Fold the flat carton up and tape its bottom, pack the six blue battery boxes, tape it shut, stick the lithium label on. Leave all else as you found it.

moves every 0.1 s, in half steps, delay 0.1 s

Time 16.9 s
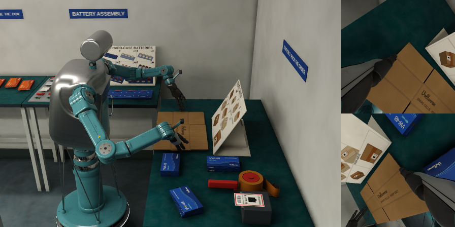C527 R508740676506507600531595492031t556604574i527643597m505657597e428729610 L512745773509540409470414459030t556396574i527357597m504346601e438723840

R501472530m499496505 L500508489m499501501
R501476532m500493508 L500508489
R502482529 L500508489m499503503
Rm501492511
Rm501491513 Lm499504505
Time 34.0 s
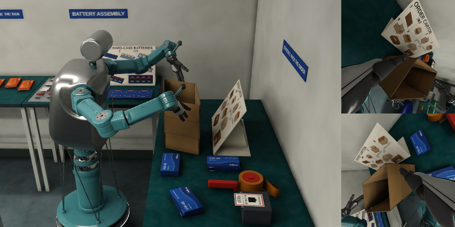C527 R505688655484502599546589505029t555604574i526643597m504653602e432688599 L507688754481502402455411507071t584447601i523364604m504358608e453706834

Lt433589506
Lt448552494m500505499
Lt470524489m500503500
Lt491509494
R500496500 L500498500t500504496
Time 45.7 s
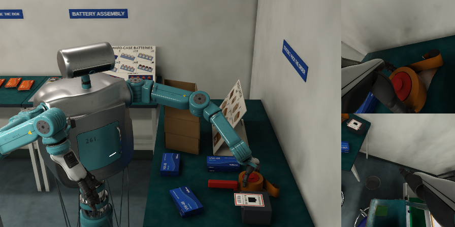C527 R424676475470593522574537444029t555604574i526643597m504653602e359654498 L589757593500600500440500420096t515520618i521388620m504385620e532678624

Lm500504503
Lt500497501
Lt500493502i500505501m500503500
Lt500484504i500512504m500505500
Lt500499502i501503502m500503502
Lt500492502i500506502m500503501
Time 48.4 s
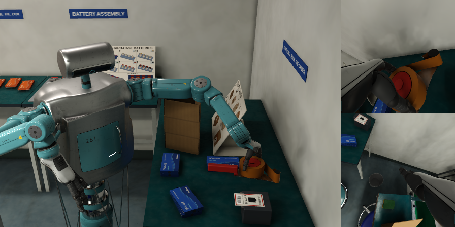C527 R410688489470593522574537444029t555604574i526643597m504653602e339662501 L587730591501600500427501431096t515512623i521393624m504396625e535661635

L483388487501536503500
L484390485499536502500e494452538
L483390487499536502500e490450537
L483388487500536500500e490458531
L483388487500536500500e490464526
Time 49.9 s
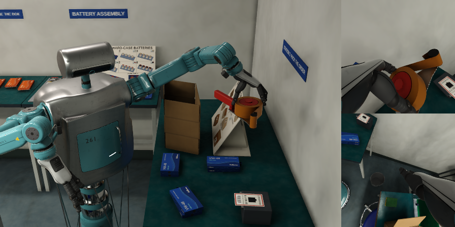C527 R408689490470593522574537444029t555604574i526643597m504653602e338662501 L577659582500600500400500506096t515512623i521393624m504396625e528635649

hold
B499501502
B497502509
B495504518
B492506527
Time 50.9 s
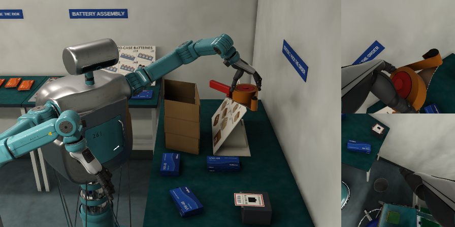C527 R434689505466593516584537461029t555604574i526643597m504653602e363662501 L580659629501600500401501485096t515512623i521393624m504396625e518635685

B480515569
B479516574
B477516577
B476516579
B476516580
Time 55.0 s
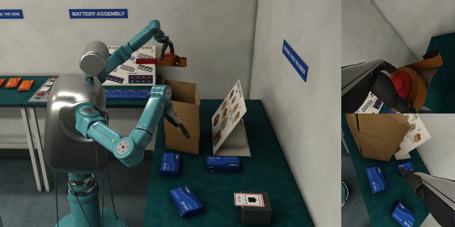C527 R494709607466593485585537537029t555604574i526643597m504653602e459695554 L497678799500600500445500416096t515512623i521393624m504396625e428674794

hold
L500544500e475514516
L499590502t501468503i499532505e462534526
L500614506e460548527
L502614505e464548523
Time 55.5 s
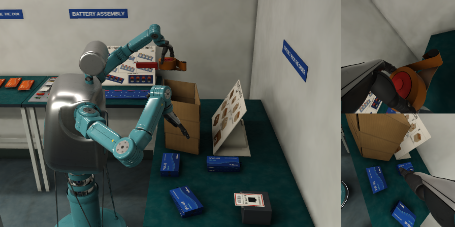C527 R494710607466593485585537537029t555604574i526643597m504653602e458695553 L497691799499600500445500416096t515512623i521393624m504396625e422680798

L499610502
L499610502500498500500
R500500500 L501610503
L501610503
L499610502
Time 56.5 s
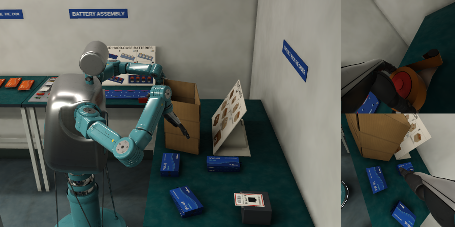C527 R494709607466593485585537537029t555604574i526643597m504653602e459695553 L498749801500600500446500416096t516512623i521393624m504396625e414699802

L500542500
L500530500
L500514500
L498508499t499468503m501511501
hold
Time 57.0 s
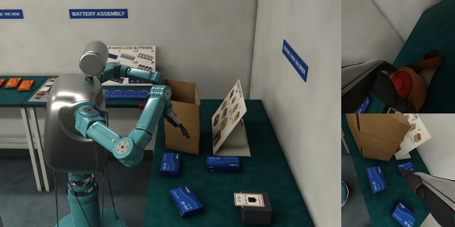C527 R494709607466593485585537537029t555604574i526643597m504653602e458695553 L498757801501600500446500416096t516512623i521393624m504396625e414701801

hold
L500498500500500500500
hold
hold
hold
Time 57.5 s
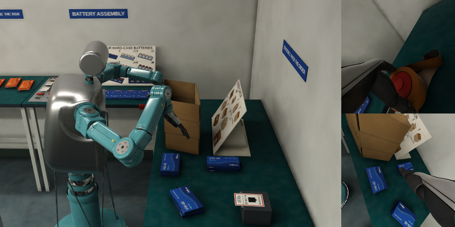C527 R494710607466593485585538537029t555604574i526643597m504653602e459695553 L498756801500600499446499416096t516512623i521393624m505396625e414701801

L500498500500500500500
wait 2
Lt499469503i499533505
Lt498470503i499529505
L500502500t499486503i499515504m500505501
L498506499503500499500t501500500i499500500m499500500
L498508499t500501500i500499499m500499500
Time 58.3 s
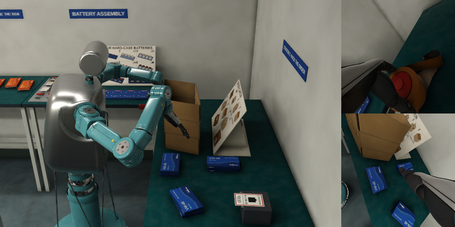C527 R494709607466593485585537537029t555604574i526643597m504653602e459695553 L498757801501600499446499416096t515514622i521392623m505396626e414701801

Lt501501500i500499499m500498500
L498506499502500501500t500501500i500499499m500498500
Lt500501499i500497498m500497498
Lt500507496i500491494m500492495
Lt500513492i500486490m500488492
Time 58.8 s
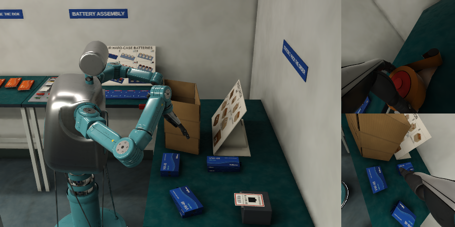C527 R494710607466593485585538537029t555604574i526643597m504653602e459695553 L498758801500600500446500416096t516517621i521388621m505391624e414701801

Lt498510494i500490493
Lt497504497i500496498
Lt500499500i500502502
Lt501499500
hold
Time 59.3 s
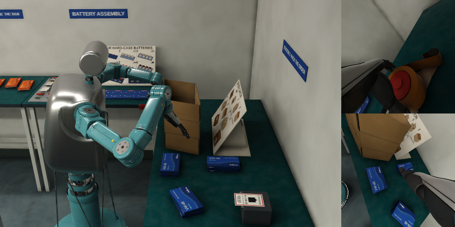C527 R494709607466593485585537537029t555604574i526643597m504653602e459695553 L498758801500600500446500416096t515526615i521381616m505381617e414701801

L500498500
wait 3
L500498500
hold
hold
L500486500
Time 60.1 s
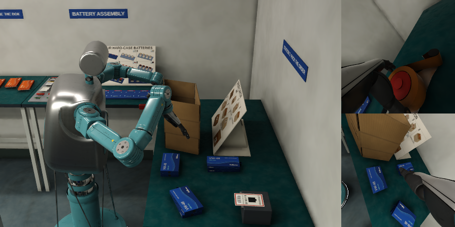C527 R494710607466593485585537537029t555604574i526643597m504653602e459695553 L498757801500600500446500416096t515526615i521381616m505381617e414701801

L500464500
L500440500
L500422500
L500432500
L500460500
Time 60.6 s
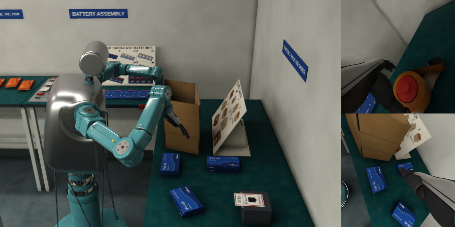C527 R494709607466593485585537537029t555604574i526643597m504653602e459695553 L498744801501600500446501416096t515526615i521381616m505381617e414697802

L500486500
L500496500
hold
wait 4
L503502499
hold
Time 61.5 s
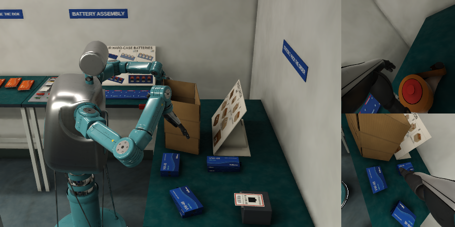C527 R494710607466593485585537537029t555604574i526643597m504653602e459695553 L498740801500600500446500416096t515526615i521381616m505381617e414697802

hold
hold
Lt501499500
Lt519487506i501496497m499497500
Lt550458503i503487492m500487498
Lt563428488i504482487m500478494
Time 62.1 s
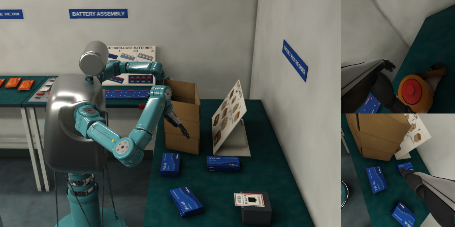C527 R494710607466593485585537537029t555604574i526643597m504653602e459695553 L498741801500600500446500416096t535514620i522376613m504377617e414697802

Lt545407466i504486489m500472487
Lt500407456i503491492m500481489
Lt479437468i502492492
Lt475468485m500496497
Lt485489497m500497498
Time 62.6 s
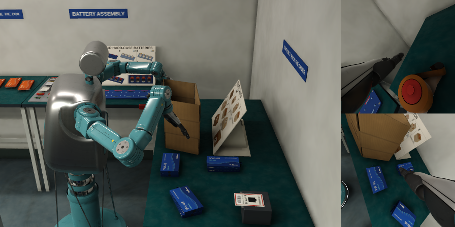C527 R494710607466593485585537537029t555604574i526643597m504653602e459695553 L498741801500600500446500416033t564402577i527358598m504349604e414697802

R504502506504504501500 L499496497495500502500t491495499m500497498
R521506529516520508500e507492505 L496482481473494509500
R539512555528534515500e515486512 L494468466452488514500t497498499
R547514567535542520500e521498519 L494462459442486517500t499499499
R545516566538544519500 L492460459442488518500
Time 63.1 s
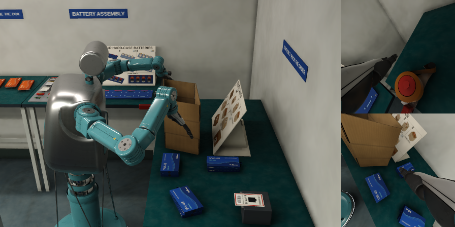C527 R500711617456589509588541526029t555604574i526643597m504653602e462694556 L497735794493596472453472416030t556396575i527357597m504346602e417695801

R545518566538544519500 L492462459442488518500t501500499
R545518568538544519500 L491462456442486518500t500500499
R542518569537544521500 L491464456442486518500
R541518567536544518500 L491466456440486518500t499500500e520496493
R541518567536544518500 L490468458440486518500e513498494
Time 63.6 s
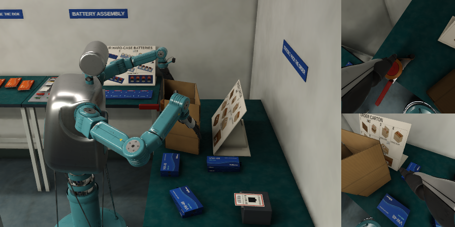C527 R512715637454570554586551506029t555604574i526643597m504653602e466701562 L494724780486565426471425440030t556396574i527357597m504346602e423694798

R540518569536544518500e509542523 L489466455442486518500
R540520569537544521500e508544524 L490468453442488518500
R540520569537544521500 L490470453442488518500
R539520571536544518500 L488470453440486518500
R533518564532540517500 L486470452442486518500
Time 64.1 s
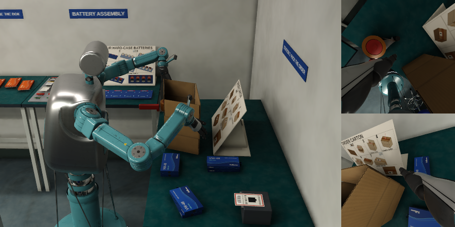C527 R523719656473540588575566493029t555604574i526643597m504653602e468711568 L491714767490515402491401486030t555396574i527357597m504346602e424698798

R519510539522526510500 L487470455444488517500
R508502514 L490474460451488516500
L494482472469492509500
L496492488483496504500
hold
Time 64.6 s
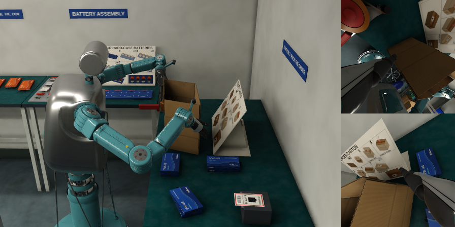C527 R526720662481530594571570492029t555604574i526643597m504653602e469715570 L490706758498479402501402521030t555396574i527357597m504346602e419703799

L500502500
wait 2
R497500501 L501500496
R489500511 L504500478
R483502521500498500500 L506500462
R484502524 L508500462500498500500
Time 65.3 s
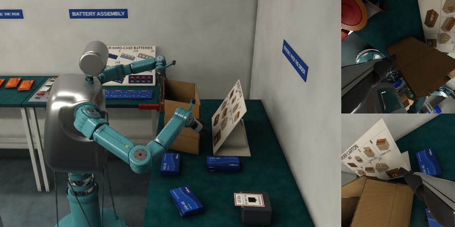C527 R525720663481530594571570492029t555604574i526643597m504653602e469715571 L490707755499479402501402521030t555396574i527357597m504346602e419704799

R491500522500498500500 L506500474500496500500
R499500521500494500500 L501500479500494500500
R507500522500490500500 L500500478500492500500
R510500530500488500500 L501500468500488500500
R510500540500486500500 L503500458500484500500
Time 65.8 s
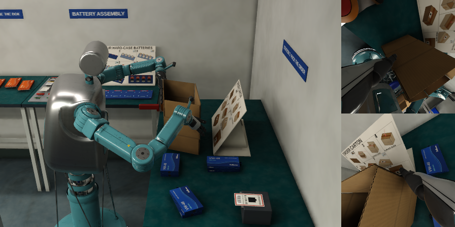C527 R524720668477530593571570495029t555604574i526643597m504653602e471715574 L491707749503479402501402521030t555396574i527356596m504346602e417704799

R507500550500482500500 L510500452500482500500m501503503
R501500554500482500500 L517500449498484499500i500501501
R495500552498486499500 L523500451498486499500e507498498
R491500546498490499500 L525500456500490500500m501499498
R490500532 L520500469500492500500m501498497
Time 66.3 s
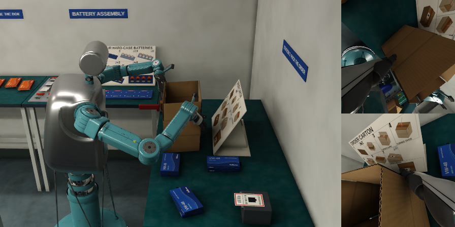C527 R524720681463530588571570505029t555604574i526643597m504653602e477715588 L496707736517479404497402521029t555396574i527356596m504349605e416704800

R495500519500498500500 L513500482i500502502m501497496
R501500503 L503500497m500498498
R509500488 L496500511498502499500
R516500476500504500500 L489500524498504499500i500501502
R518500470500506500500 L484498530500504500500i500501502
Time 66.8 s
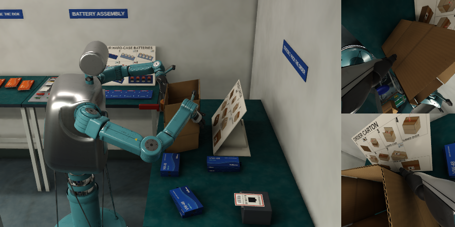C527 R524720683462530587571570506029t555604574i526643597m504653602e478714589 L497707734518479404497402521030t555396574i526357597m505346601e416704800

R517500468500506500500 L486500531500506500500i500499500
R516500470500504500500t500499500 L489500530500506500500i500499499
R514500473 L488500525
R516500476500502500500 L484500524i500499498
R524500471t501500500 L476500529i500500499
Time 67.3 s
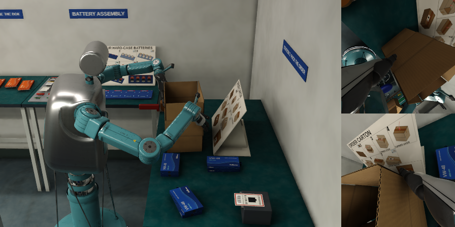C527 R528720676465530589571571504029t555604574i526643597m504653602e477714585 L494707741515479403498402521030t555396574i526357597m504346601e414703801

R528498461500496496500t499501500 L468498535500502496500
R501494451496478481500t499501500 L468494533504514478500
R469490447492464465500t500501500e484492458 L472490524507528460500
R452490445491456456500e477492448 L474484518508538450500
R450490445491454456500 L472484517509540448500
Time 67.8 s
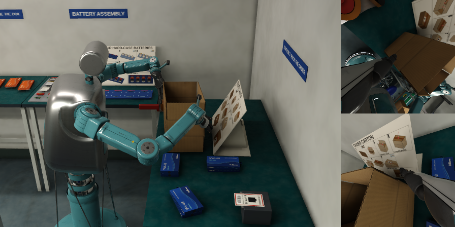C527 R528719664457540581581558514029t556604574i526643597m504653602e473712577 L485705749498481402482404519030t555396574i527357596m504346601e409702802

R458490448491452456500t501500500 L474482518510538446500
R465490450489452455500t500500501 L474482518509538448500
R474488451489452455500 L480488520509540448500
R477490453491454456500t501500500 L485496522509540448500
R484488458491454456500t500500499 L491500524509538448500
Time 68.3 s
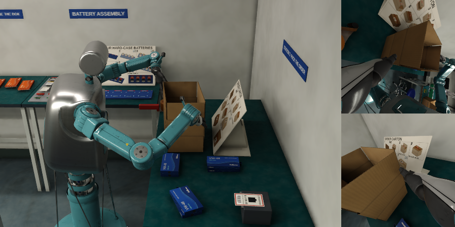C527 R518717649450566555585525547029t555604575i526643597m504653602e469711569 L477702755459500409446420525030t555396574i527357596m504346601e414703801

R491488462489454455500t500500499 L491500524509538448500
R499484468489454455500t500500501 L491502524509538448500
R506484472491452456500t498501501 L491502524511540449500e519492494
R511482476491452456500t499500500 L497502525511540449500
R514480480489454455500t501500500 L506504524509538448500
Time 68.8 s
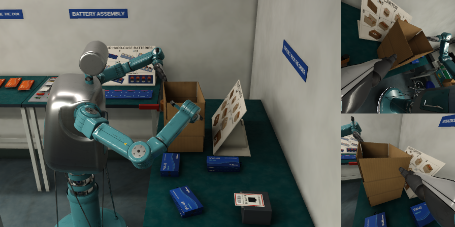C527 R517715639464588530563499578030t556604575i526643597m504653602e470707569 L474704762438533429425448542030t555396574i527357596m504346601e420702799

R520476486490454453500t499500500 L517506522509538448500e528484489
R526472495490454453500 L524508522509540448500e528474489
R530468499491454456500t499501500 L526506523510540446500e525472490
R530472499490458458500 L526506521510538446500e520476493
R518482498494472472500t499501500 L527506519511538449500e515476493
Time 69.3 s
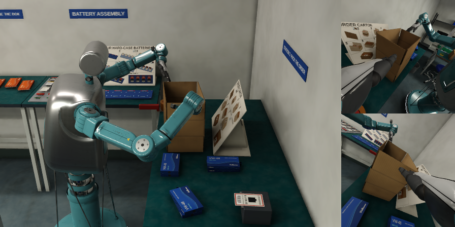C527 R525708636494599513523489597030t556604574i526643597m504653602e475701575 L479707769442568455427481566030t555396574i527357596m504346601e427696796

Rt501500500 L532506518511538449500
L542500514510538446500
L550496508510538446500
L555492506509540448500
Rt499500500 L555494506511538449500
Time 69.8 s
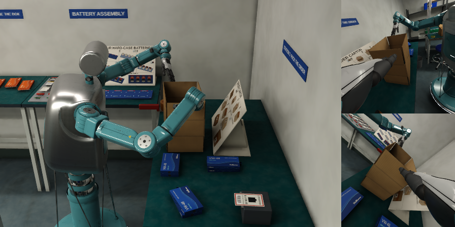C527 R527706636502599510513489599030t557604574i526643597m504653602e476700576 L491708774470593478450504587030t555396574i527357596m504346601e435692792

L553494507510536450500
L546496509509534454500
L532498506506522468500
L516500502504510484500
hold
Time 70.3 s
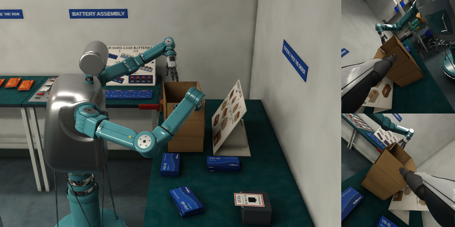C527 R527707636502599510514489599029t555604574i526643597m504653602e476700576 L503707776500599489478511597030t555396574i527357596m504346601e440690788

hold
L500500500500500500500
hold
hold
R498500523500498500500 L488498457500498500500
R496498544500496500500 L480496418500496500500
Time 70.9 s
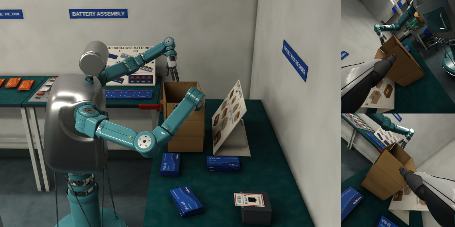C527 R526707637502599511513489599029t555604574i526643597m504653602e476700576 L503707773502599490479511597030t555396574i527357596m504346601e439691788

R493496553498496499500 L484496419502496501500e479520516
R492498550496498500500 L497496441502498501500
R491502552 L504502450502500501500
R492508555496498500500 L507508447504500501500
R492516555494498500500m502502497 L508516445506500502500
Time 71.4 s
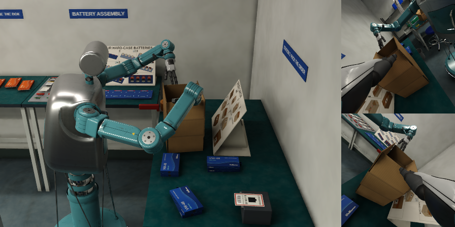C527 R525707651501600508512492599028t555604574i526643597m503651604e480700584 L502707756502600493477508597029t555396574i527357596m504348604e438695789

R493524553494500500500m502503496 L507526447506502502500
R492534548494500500500 L508536452506502502500m500497497
R494542545493498502500m502503497e505510521 L506542457m501497496
R495548535493498502500 L505548464506500500500
R496548526m502501499 L504550474508500501500m501498497
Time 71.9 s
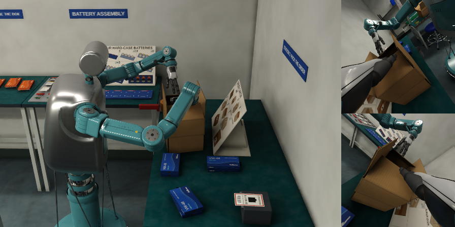C527 R523715662501600503512497599030t555604574i526643597m504654601e481702590 L504715745501600497477503597030t555396574i527357596m504347602e440699787

R497534514496500500500m502501499 L502550484
R498518506 L501544492
L501530498
Rm503498503 L501520498i500501501m499501501
Lm499502503
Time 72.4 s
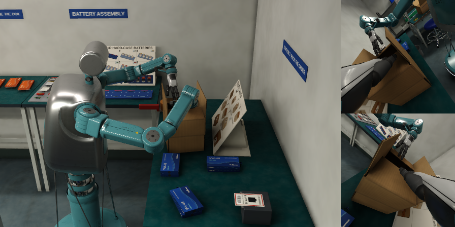C527 R523719664501600502512498599031t555604574i526643597m504656599e481704591 L504723742501600497477503597032t555396574i527356596m505342596e439703787

Rm503497504 Lm499503504
Rm502496504 Li500501502m499503505
Rm502496504 Lm499504506
Li500502503m499505507
Rm502496504 Li500501502m499508509
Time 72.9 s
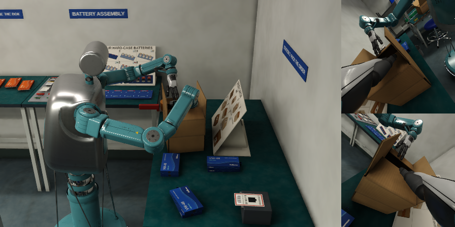C527 R522720664501600502512498599030t555604574i526643597m504655600e481704591 L504724742501600497477503597032t555396574i526356597m505342597e439703787

R506506502500494500500 Lm499508509
R532526517511476500500 Li501500500m499508509
R557546535525460501500m502496505
R548552565536466501500m501498503 L502506505506500502500i501498498m499507507
R523542590538486502500m499498503 Li500498498
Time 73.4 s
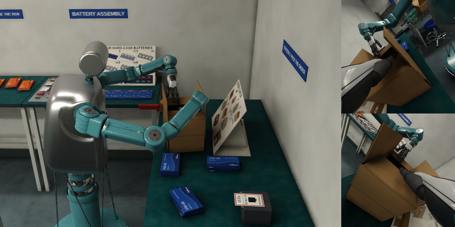C527 R530727672498598518492481598029t555604574i526644596m507652604e483708601 L504724742501600498477502597029t555396574i527358599m505347603e439703787

R508526597533498502500i500499502m498500501
R503516593527500502500t501500500i500500501m498501499 Li500499498m499504505
R500516584519500501500t499500501m499502498 Lm500503504
R497520570513502501500 L499500504
R497526546509502499500 L492478505496496500500i500499498m500503503
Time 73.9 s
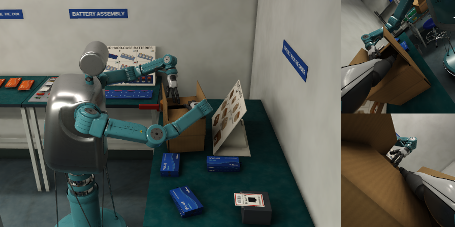C527 R531732695495592540491460591029t556604574i526644597m505653603e482713616 L504724742501600499477501597029t555396574i527358599m504348604e439703787

R497530525509502499500m500500499 L483452506490492498500i500499498
R498522510i501501499m500501499 L478430507479486494500i500498497e469484527
Ri500501499m499501499 L474416505468482490500i500498497m500497497e455488534
Rm499499501 L460418500461472485500m500496496e427498547
Ri500499501 L442430491460462482500m500496496
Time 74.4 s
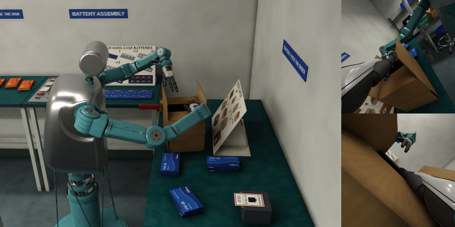C527 R531735698496590544492456589032t555604575i527646594m505656599e480716617 L497706742510597478464524590028t555396574i527359600m504348604e429701795

R500506500498500499500m499497503 L440462484466462470500
Rm499498502 L451498482477468459500
R500506500t501500500m500497503 L460518481482472452500
Ri500498501 L472530483485478460500
R500504500498500499500i500498502 L491548490493490480500
